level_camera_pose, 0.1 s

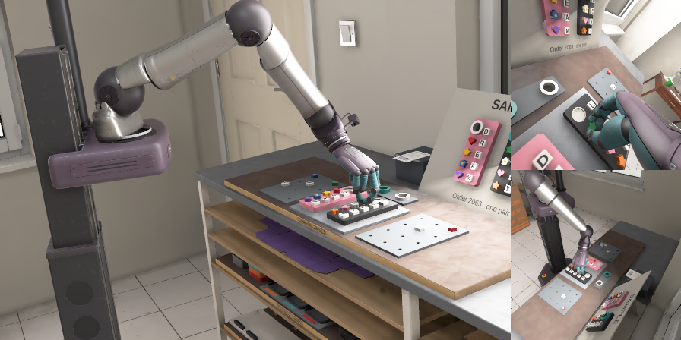R 210 580 1603, 0 100 0, 71 0 -71, 10, tips 15 32 125, 24 57 125, 6 57 125, -10 43 56, -22 42 50. Base. Camera 639, -3 29 96, 99 10 0
R553645651500600500571500429010t500500500i500500500m500500500r500500500l500500500 B500500500

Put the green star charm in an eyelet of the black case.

R553645651500600500571500429000t501511497i499495498m500495498l501499501
